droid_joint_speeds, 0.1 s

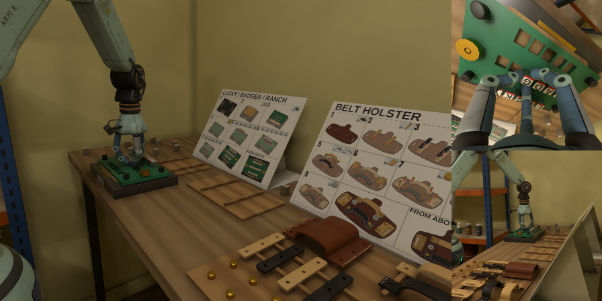R joints -31 24 108 -5 39 -49, 384 251 63, 0 3 -100, 11 99 3, 16, tips 0 -14 146, 14 8 147, -15 8 147. Torso joints 259. Base. Camera 1 -541 337, 68 68 -27, 71 -70 3

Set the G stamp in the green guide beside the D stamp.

[0.00, 0.00, 0.00, 0.00, 0.00, 0.00, 0.98, 0.000, -0.076, 0.030, 0.119, 0.050, 0.060, -0.119, 0.042, 0.059, 0.000, 0.000, 0.000, 0.00]
